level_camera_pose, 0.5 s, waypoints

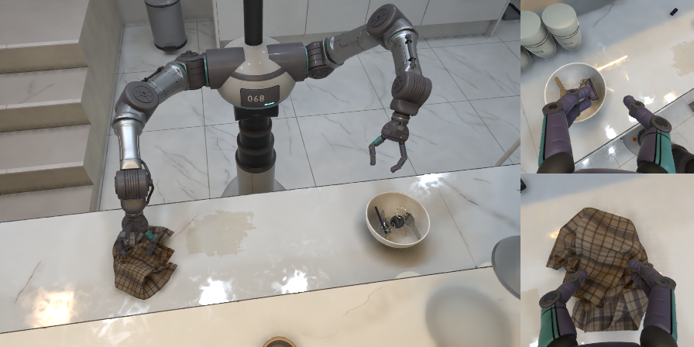R -280 816 425, -7 90 -43, -100 -6 4, 45, tips 0 -27 96, 8 27 97, -8 30 97. L 276 672 562, -26 77 -58, -91 0 41, 34, tips 0 23 96, 8 -22 96, -8 -22 96. Camera 863, 0 78 62, 100 0 0
R430704356493590457400494504045t500500500i500500500m500500500 L569668391474577442409500541034t500500500i500500500m500500500

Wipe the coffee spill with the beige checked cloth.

R431685365493590457400494504052t500495500i500504500m500502500
